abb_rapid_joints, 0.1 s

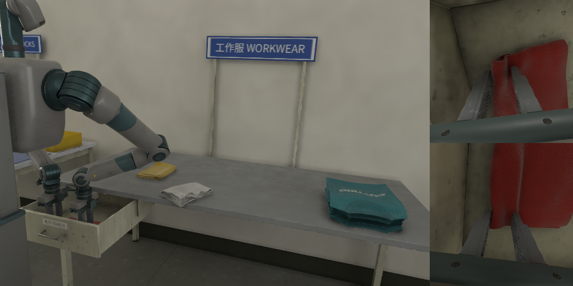R joints 56 17 -126 116 -144 73 30, 280 -57 671, 3 0 -100, 100 0 3, 34. L joints 55 26 -126 120 32 -71 26, 280 115 670, 3 0 -100, 100 0 3, 34. Torso joints 795. Base. Camera -726 -924 1375, 94 27 -22, 28 -96 5
T_ROB_R: MoveAbsJ [56.0,16.7,-125.7,116.1,-144.2,72.7,29.9], vmax, fine, tool0;
T_ROB_R: g_MoveTo 34.4;
T_ROB_L: MoveAbsJ [55.1,25.7,-125.6,119.7,31.6,-71.2,25.9], vmax, fine, tool0;
T_ROB_L: g_MoveTo 33.9;
Set_torso [795.4];
Set_base [0.0,0.0,0.0];

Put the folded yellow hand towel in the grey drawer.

T_ROB_R: MoveAbsJ [56.4,16.9,-125.2,118.3,-142.7,73.7,30.5], vmax, fine, tool0;
T_ROB_L: MoveAbsJ [55.5,26.1,-125.4,122.1,32.9,-72.4,26.3], vmax, fine, tool0;
T_ROB_L: g_MoveTo 34.8;
